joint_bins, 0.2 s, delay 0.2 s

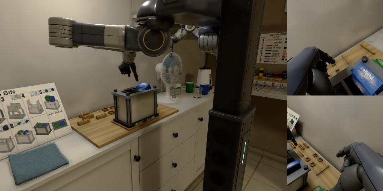R joints 82 74 -55 108 106 -78 4, 424 -257 402, 3 43 -90, 89 40 23, 64, tips 15 -7 124, 15 100 125, 6 44 74, -10 40 66, -21 39 60. L joints 40 95 -96 123 47 -55 94, 434 7 282, 5 -36 -93, -97 20 -13, 55, tips 15 2 125, 16 -94 127, 7 -43 67, -10 -41 60, -21 -38 55. Torso joints 668. Base. Camera -317 658 449, 69 -67 -27, -70 -71 -2

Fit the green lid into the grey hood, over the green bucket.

124 135 122 129 115 136 161 169 128 128 128 128 128 128 128 128 128 128 128 128 128 128 128 162 130 131 124 185 156 37 168 128 128 128 128 127 128 128 128 128 128 128 130 128 128 129 129 128 128 128
